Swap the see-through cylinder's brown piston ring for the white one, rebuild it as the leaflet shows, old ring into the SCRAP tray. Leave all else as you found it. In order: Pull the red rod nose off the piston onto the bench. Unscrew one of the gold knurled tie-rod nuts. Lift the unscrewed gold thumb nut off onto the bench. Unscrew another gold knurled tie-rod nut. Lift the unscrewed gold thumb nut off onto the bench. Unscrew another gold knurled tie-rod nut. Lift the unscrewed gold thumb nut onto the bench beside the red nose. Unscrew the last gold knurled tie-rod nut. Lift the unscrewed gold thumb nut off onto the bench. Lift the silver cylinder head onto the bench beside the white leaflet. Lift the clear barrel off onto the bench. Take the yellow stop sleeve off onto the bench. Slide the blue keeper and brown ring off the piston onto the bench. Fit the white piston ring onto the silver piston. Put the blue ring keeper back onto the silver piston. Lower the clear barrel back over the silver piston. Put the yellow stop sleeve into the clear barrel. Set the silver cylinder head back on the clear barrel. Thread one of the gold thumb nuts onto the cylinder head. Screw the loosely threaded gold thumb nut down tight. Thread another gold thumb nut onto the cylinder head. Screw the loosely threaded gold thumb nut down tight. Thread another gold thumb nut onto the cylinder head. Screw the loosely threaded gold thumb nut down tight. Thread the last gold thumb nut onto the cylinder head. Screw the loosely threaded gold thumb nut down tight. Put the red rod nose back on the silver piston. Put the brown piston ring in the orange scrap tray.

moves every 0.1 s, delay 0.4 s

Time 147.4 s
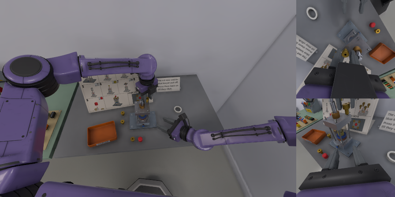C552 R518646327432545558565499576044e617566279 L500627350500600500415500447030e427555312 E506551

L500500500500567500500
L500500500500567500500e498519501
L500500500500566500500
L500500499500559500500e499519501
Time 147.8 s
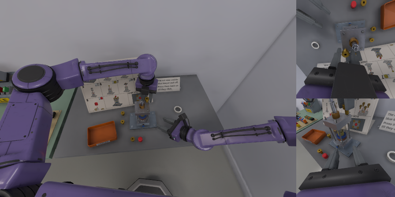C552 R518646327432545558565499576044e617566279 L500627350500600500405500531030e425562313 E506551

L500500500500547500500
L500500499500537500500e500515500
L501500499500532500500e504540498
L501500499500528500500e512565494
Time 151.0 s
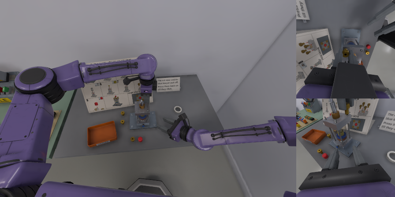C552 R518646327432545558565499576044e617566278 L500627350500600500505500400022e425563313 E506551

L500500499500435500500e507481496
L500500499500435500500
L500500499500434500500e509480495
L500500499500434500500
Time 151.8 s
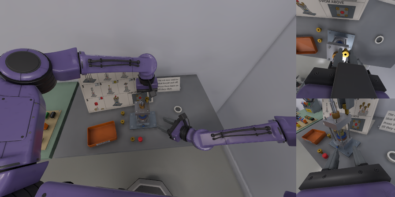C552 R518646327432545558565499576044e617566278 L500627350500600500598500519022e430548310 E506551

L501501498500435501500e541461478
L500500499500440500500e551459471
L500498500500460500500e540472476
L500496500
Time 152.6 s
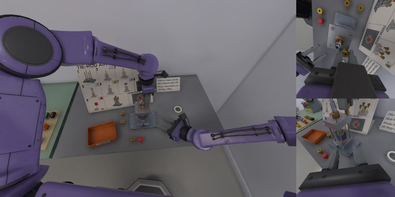C552 R518646327432545558565499576044e616566279 L500627350500600500477500597022e449528299 E506551

hold
hold
L499487500e505491491
L500475498500503500500e509484483
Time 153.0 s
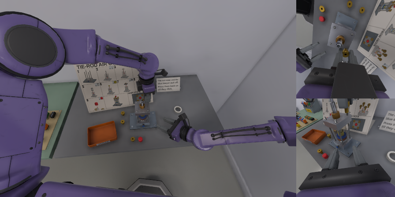C552 R518646327432545558565499576044e617566278 L500626350500600500474500597022e452526298 E506551

L505469490500516500500e512479477
L509474480500532500500e504482480
L512480473500545500500e493486487
L512485470500552500500e484491494
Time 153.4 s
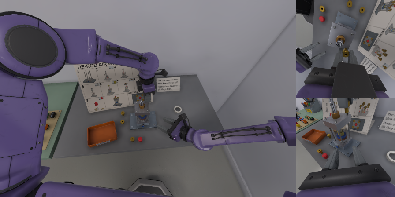C552 R518646327432545558565499576044e617566278 L500625350500600500474500597022e452526297 E506551

L508492470499556500500e479496500
L503499472499557500500e476500504
L494510475499557500500e472506510
L485520477500556500500e468510513
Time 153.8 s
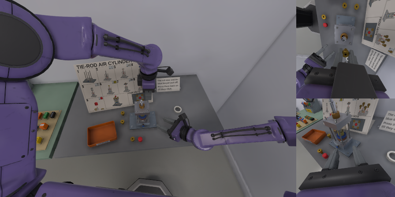C552 R518646327432545558565499576044e616566279 L503614344500600501509499600022e453518290 E506551

L477530480500556500500e465516516
L471536481499556500500e464520517
L468539482499556501500e464524517
L468539482500556500500e464526515
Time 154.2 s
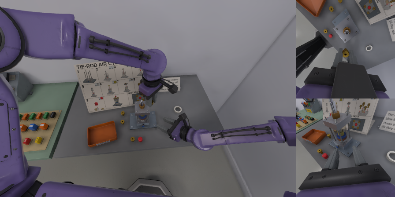C552 R518646327432545558565499576044e617566278 L504614333500600500574500568022e445518291 E506551

L469539482500556500500e465528513
L469539482500557500500e466530511
L469539483500557501500e468533510
L468539483500556501500
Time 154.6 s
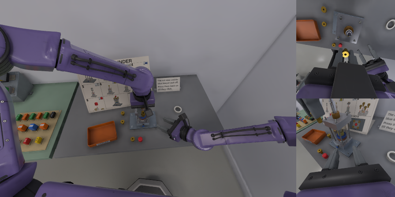C552 R518646327432545558565499576044e617566278 L495626326500600500600500500022e431525297 E506551

L469539483500555500500
L471539483500552500500e473531502
L479537488500539500500
L488535493500523500500
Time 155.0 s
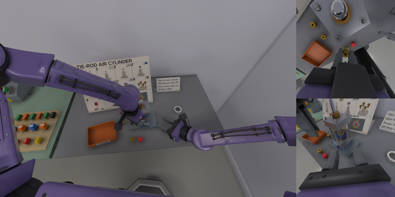C552 R518646327432545558565499576044e617566278 L483641319500600500574500432022e418536302 E506551

L495528497
L499520499500503500500
L500510500
L500504500
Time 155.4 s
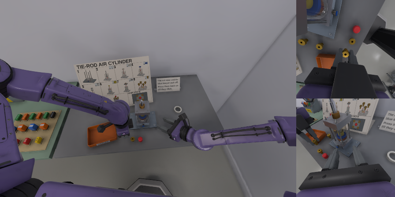C552 R518646327432545558565499576044e617566278 L473654314500600500522500402022e408548303 E506551

hold
hold
hold
L500501500500500500513
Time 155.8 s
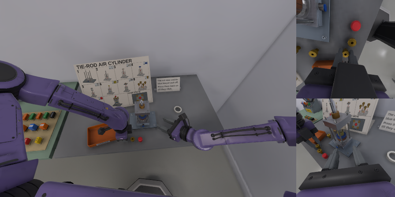C552 R518646327432545558565499576044e616566278 L471665313500600499508499400022e409553305 E506551

hold
hold
hold
L500492500
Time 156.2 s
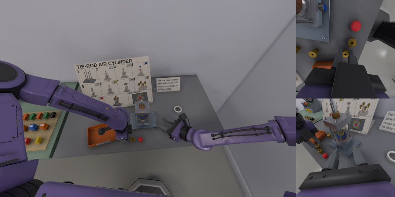C552 R518646327432545558565499576044e617566278 L471665313500600500508500400022e409553306 E506551

L501479501e493489493
L503463504e491481488
L506451508e491476485
L509444511e494473484
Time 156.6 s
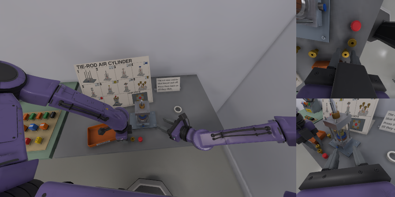C552 R518646327432545558565499576044e617566278 L471665313500600500508500400035e410553306 E506551

L511442513e496474484
L514443517500500501540e502476488
L518446523500500501540e509479493
L524452531500500500540e518484501
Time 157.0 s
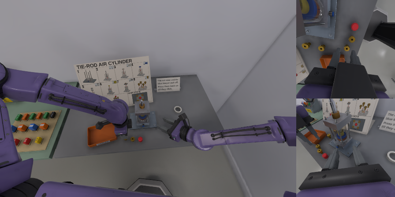C552 R518646327432545558565499576044e617566279 L472651315500600500508500400035e407547302 E506551

L530461538500500500521e527489508
L534471542e534495514
L535479544e538501517
L530495538
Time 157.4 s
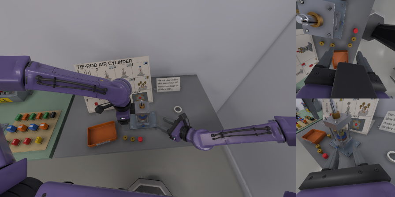C552 R518646327432545558565499576044e617566279 L478630322500600501508501400083e407538297 E506551

L519517525
L509535512
L502540504
L499536501
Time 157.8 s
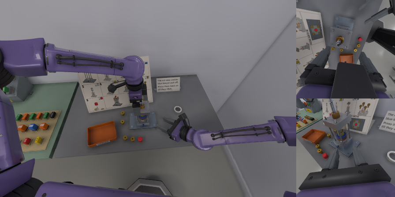C552 R518646327432545558565499576044e617566278 L490619338500600500508500400094e418535301 E506551

L499529500e501514507
L499519500
L500509500
hold
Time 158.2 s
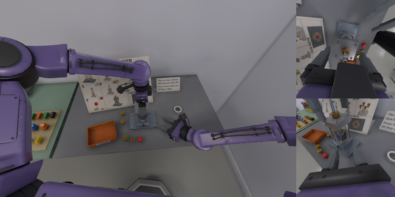C552 R518646327432545558565499576044e617566278 L494630342499600500508500400094e426540306 E506551

hold
L500500499500500500460
L500500500500500500460
L500500500500500500460
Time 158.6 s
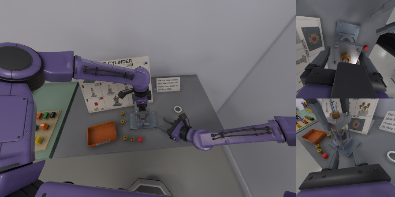C552 R518646327432545558565499576044e617566278 L494637342500600500508500400094e427544308 E506551

L500500500500500500490
L500500500500500500490
L500500500500500500490
hold
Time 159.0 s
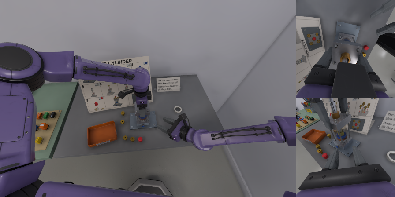C552 R518646327432545558565499576044e617566279 L494637342500600500508500400076e427544308 E506551

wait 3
L500493500
L499486500
L500479500
L500476499
L500475499
L500473500e495491494
L500469500
L499463500
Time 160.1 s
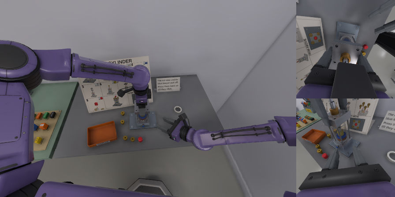C552 R518646327432545558565499576044e617566278 L494633342500600500508500400076e426542307 E506551

L495463499
L489468499
L474484497e476497490
L458501497
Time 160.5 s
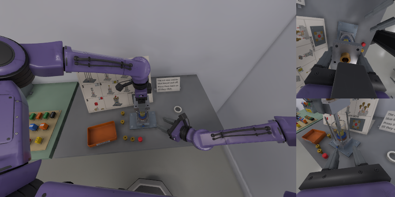C552 R518646327432545558565499576044e617566278 L494623342500600500508500400076e425538305 E506551

L448517496
L445524496
L446527495
L448527494e460521484
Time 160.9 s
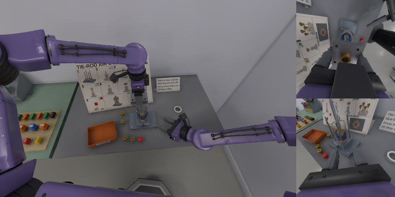C552 R518646327432545558565499576044e616566279 L489612342500600501508501400076e420534301 E506551

L448528494
L447528495
L446528495
L447528495e467526475
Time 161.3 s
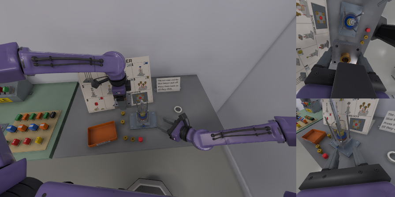C552 R518646327432545558565499576044e617566278 L470620341500600501508500400076e404538295 E506551

L447528495e470527474
L448528495e472528472
L447527495e476528472
L447527495e479528472
